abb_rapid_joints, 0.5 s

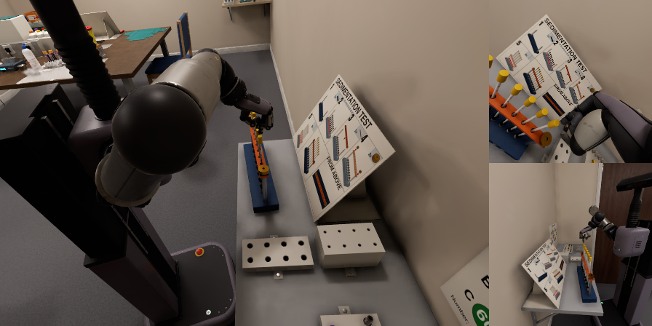R joints 150 41 65 133 -83 -81 100, 377 -59 1078, 0 0 -100, 97 -26 0, 0, tips 18 37 67, 14 42 105, 5 37 63, -8 34 56. Torso joints 737. Base. Camera 235 -548 1437, 14 73 -67, 96 -27 -9
MoveAbsJ [149.8,40.9,65.4,133.5,-83.0,-80.8,99.7], vmax, fine, tool0;
g_MoveTo 0.0;
Set_thumb [17.5,36.8,67.4];
Set_index [14.1,42.0,105.1];
Set_middle [5.2,36.7,62.6];
Set_ring [-8.1,33.7,55.7];
Set_torso [737.4];
Set_base [0.0,0.0,0.0];

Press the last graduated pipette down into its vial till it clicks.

MoveAbsJ [157.2,39.5,82.2,132.6,-64.0,-92.4,101.9], vmax, fine, tool0;
Set_thumb [17.4,37.1,67.6];
Set_index [14.2,40.8,105.1];
Set_middle [5.2,36.5,62.4];
Set_ring [-8.1,33.7,55.6];
Set_base [-0.1,-0.2,0.0];
